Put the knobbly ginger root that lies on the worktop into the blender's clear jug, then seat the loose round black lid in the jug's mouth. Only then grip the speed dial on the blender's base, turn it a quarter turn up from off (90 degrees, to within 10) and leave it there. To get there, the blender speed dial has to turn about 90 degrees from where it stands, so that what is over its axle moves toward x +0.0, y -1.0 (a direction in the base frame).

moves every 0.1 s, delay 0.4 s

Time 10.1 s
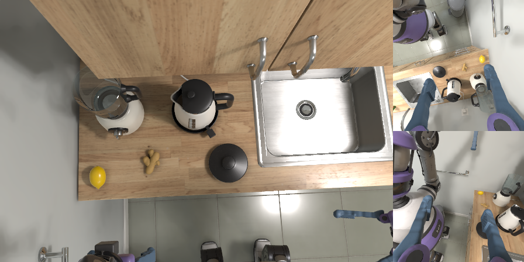C580 R576679221412541477485521596100e660728231 L463672216500600500400500495100e513655167

hold
L500502503501503500500
L499506507502507500500e504502506
L498510512504511499500e507504511
L497513516505515500500e506504510
L497515517506517500500e505503508
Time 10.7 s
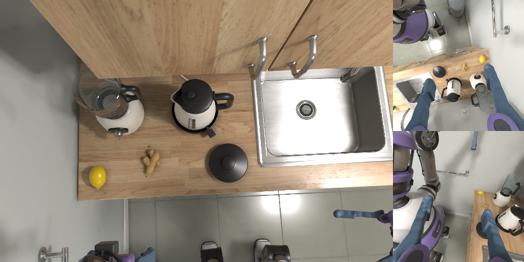C580 R576679221412541477485521596100e660729231 L463672216500600500400500496100e513655167

L497515516506517500500e505503507
L497515516506517501500
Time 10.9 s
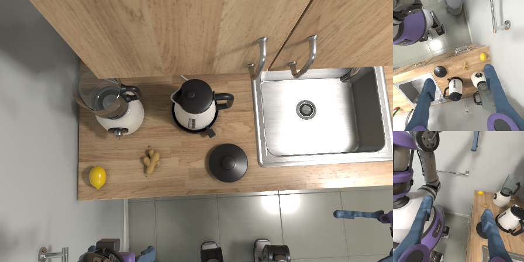C580 R576679221412541477485521596100e660729231 L463674218500600502400500503100e514656168

L498516516506517502500
L498517515505517502500e504503505
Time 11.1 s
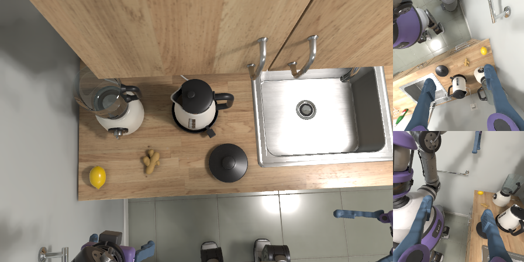C580 R576679221412541477485522596100e660729231 L462677222501600506401500515100e515657170

L498518514505517502500e504503506
L498518514505517502500e504503505
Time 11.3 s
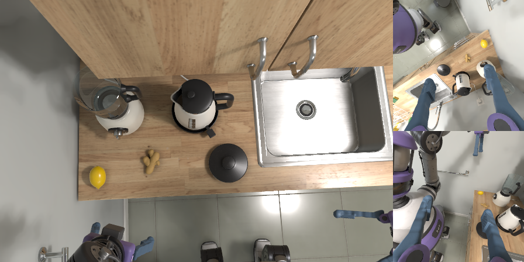C580 R576679221412541477485521596100e660728231 L461681226502599511404499528100e516657172

L498518513505518503500e504503507
L498519513505517503500e503502506
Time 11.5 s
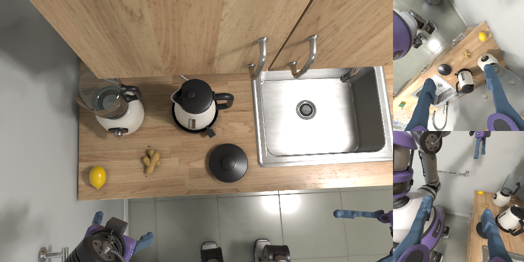C580 R576679221412541477485521596100e660728231 L461684229503599515409496541100e516657172

L498519513505517503500e504503507
L498519512504517504500e503504508
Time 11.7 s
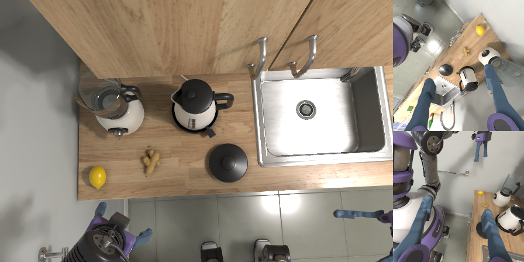C580 R576679221412541477485522596100e660729231 L461688233504598518415493552100e517658173

L498520512504517504500e500502504
L498520511504517504500e501502505
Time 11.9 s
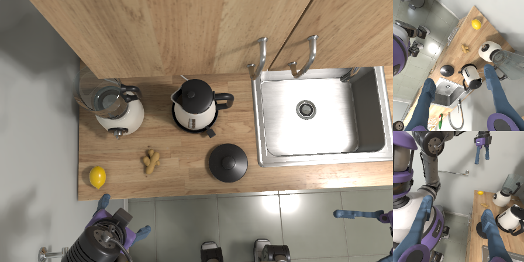C580 R576679221412541477485521596100e660729231 L460693235504598521423489563100e518659175

L498520510504517504500e503504509
L499520511504517505500
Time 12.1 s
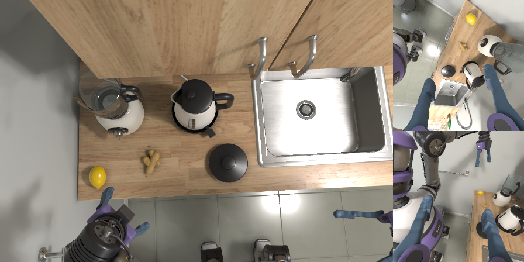C580 R576679221412541477485521596100e660728231 L460697238505597524433485572100e519659176

L499520511504517505500
L498521510503517505500
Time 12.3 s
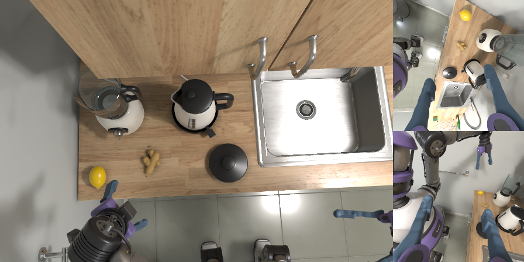C580 R576679221412541477485522596100e660729231 L459701241505596526443481580100e519660178

L498521509503517505497
L499521509503517505500
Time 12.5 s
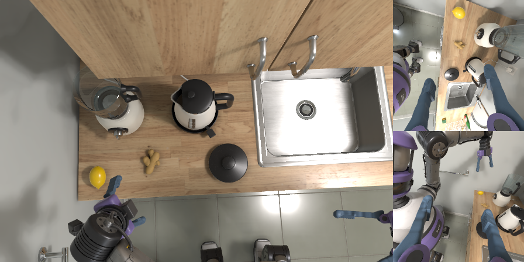C580 R576679221412541477485521596100e660728231 L459706243506596529455477586100e520661180

L499521509503517506500e501505509
L499522509502517506500
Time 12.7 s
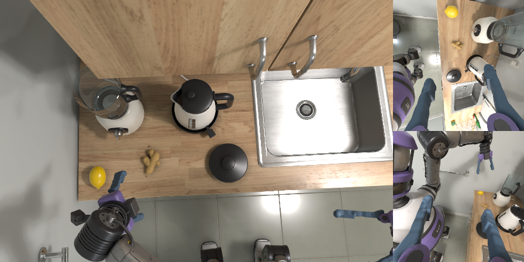C580 R576679221412541477485521596100e660728231 L459711246506595531468473591100e519661180

L499522509502517506500
L499522508502517506500
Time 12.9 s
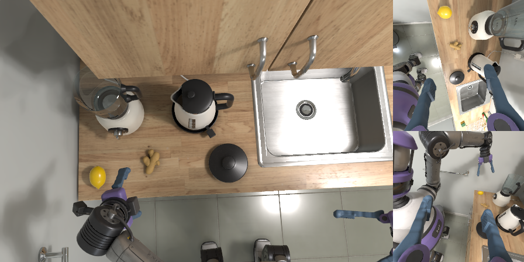C580 R576679221412541477485521596100e660728231 L458715248506595532482470594097e518661181

L499521507502517506500
L499522507501517506500e495502507
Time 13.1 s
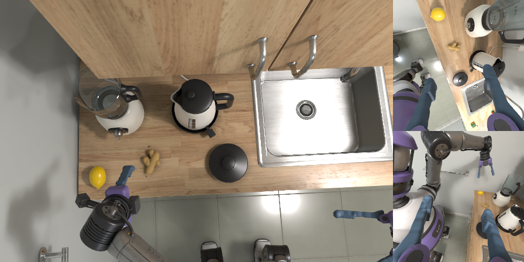C580 R576679221412541477485521596100e660729231 L458720250506594533496467594097e518662182

L499522508501517506497e499506512
L499522507501516506500
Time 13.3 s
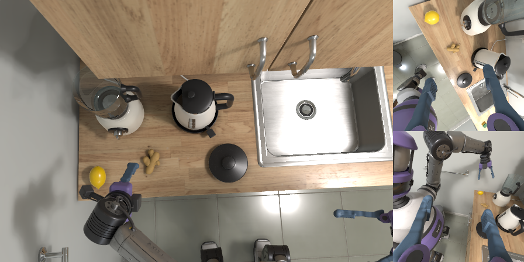C580 R576679221412541477485522596100e660728231 L458725252507594533510466594097e517662184

L499522507502516506500
L499522506502517506500
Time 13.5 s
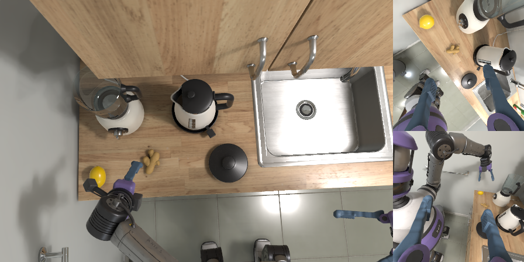C580 R576679221412541477485521596100e660728231 L457730253507594534524466591097e515662185

L499523506501517506500e497506511
L500523506501517506500e499508513
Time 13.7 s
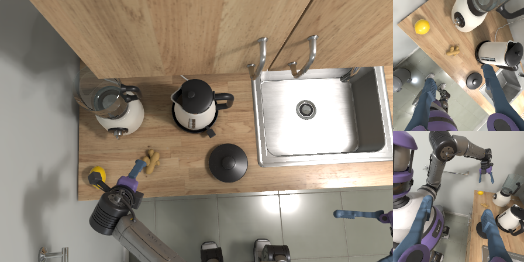C580 R576679221412541477485521596100e660728231 L457735255507594533537467587097e514663188

L500522506501517507500
L500522506501517507500
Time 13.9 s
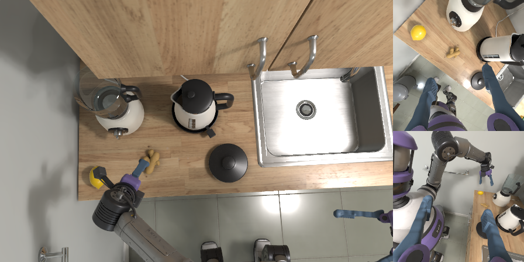C580 R576679221412541477485522596100e660729231 L457740257507594534549467581094e513664189

L499523505501517506497e495507511
L499523505502517506500e496508513
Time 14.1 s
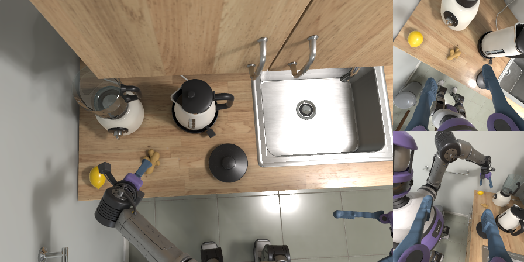C580 R576679221412541477485521596100e660728231 L457745258507594534561469573094e512665191

L500523506502517506500e495508512
L500522505501517506500e498510513
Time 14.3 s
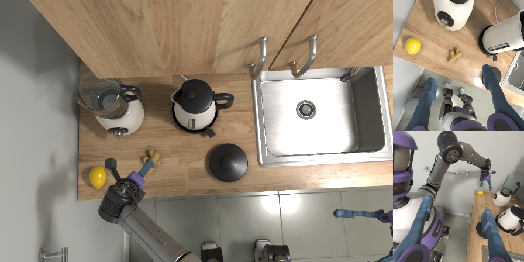C580 R576679221412541477485522596100e660729231 L457750259506594533572473564094e511666194

L500522505501517506500e496510512
L500523505501517506500e496509512
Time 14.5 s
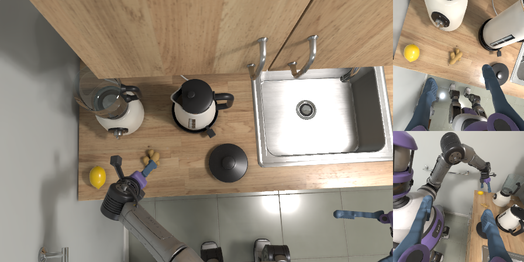C580 R576679221412541477485521596100e660729231 L457756260506594533581476554094e509668196

L500523505501517506500e498511513
L500523504501517506500e500513514
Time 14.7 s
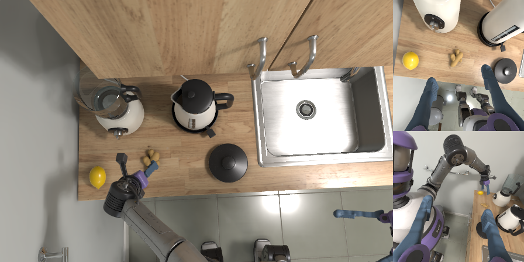C580 R576679221412541477485521596100e660728231 L457761262507594534588479542091e508670199

L500523504501517506500e501514514
L500522504502517507500e501515514
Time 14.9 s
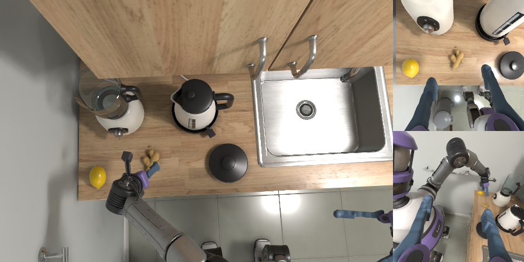C580 R576679221412541477485521596100e660729231 L457766263507594534594483530091e508672201

L500523504502517507500e501515513
L500522503501516506500e500515512
